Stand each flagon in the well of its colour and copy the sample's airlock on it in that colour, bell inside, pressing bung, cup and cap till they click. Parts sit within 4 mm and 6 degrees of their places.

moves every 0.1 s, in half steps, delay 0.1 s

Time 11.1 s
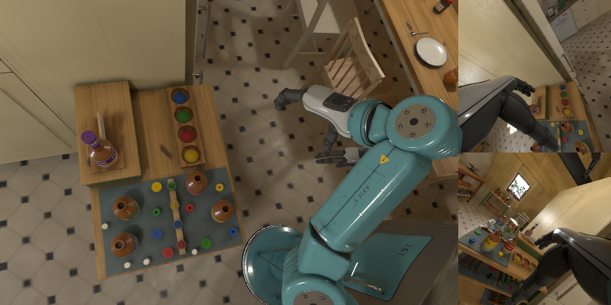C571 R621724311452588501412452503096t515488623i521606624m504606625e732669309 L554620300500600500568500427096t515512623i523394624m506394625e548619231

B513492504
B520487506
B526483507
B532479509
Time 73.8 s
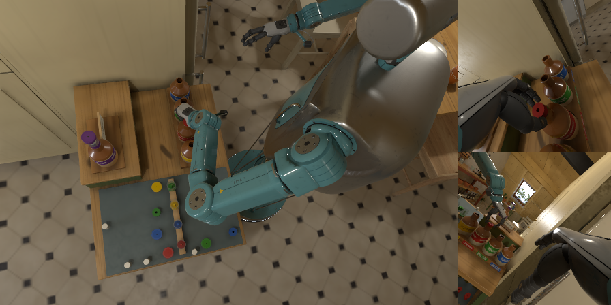C571 R562724426453588490414452483096t515488623i521606624m504606625e671668449 L498758360501600502571501429037t515479624i524427626m506428626e513689271

L500496500t500502500i500497499m500497499
L500482500t500507500i500492499m500492499
L496468495t500508500m500492500
L491464484
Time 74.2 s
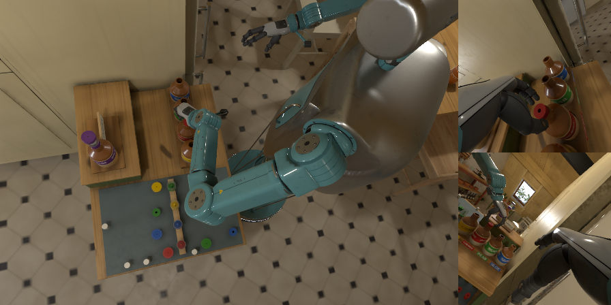C571 R562724426453588490414452483096t515488623i521606624m504606625e671668449 L498755359501600502571501429047t515484624i524422625m506422625e512688270

L479472465500498500500
L467486440500494500500
L458500418500490500500
L455512406500488500500
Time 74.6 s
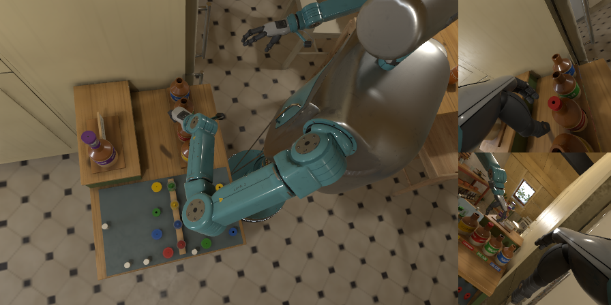C571 R562724426453588490414452483096t515488623i521606624m504606625e671668449 L493751350501600502573501431054t515488624i524419625m506419625e511683263

L454520402498484501500e508462441
L457526401498482501500
L460530402500482500500
L464532400500480500500
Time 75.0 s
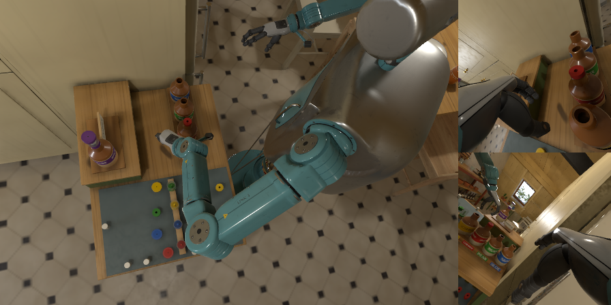C571 R562724426453588490414452483096t515488623i521606624m504606625e671668449 L484755330500600501580501440054t515488624i524419625m506419625e513676250

L466536400498480501500
L468538401498480501500
L473540401500480500500
L475542400500480500500
